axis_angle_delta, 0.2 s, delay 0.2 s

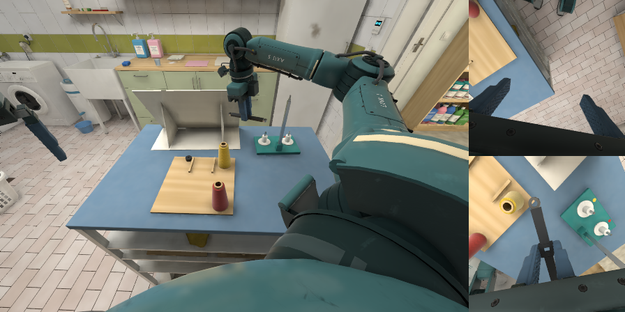R 438 -450 229, -7 -13 -99, 26 -96 11, 21. L 460 69 318, 0 0 -100, 0 100 0, 110. Base. Head -44 42. Camera 90 -58 509, 54 -52 -67, -69 -72 0

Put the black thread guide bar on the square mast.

right position: -3.1 -10.3 5.4; rotation: -0.16 0.05 0.99 22.3; gripper: 0.0
left position: 0.0 0.0 0.0
base: 0.0 0.0 0.0
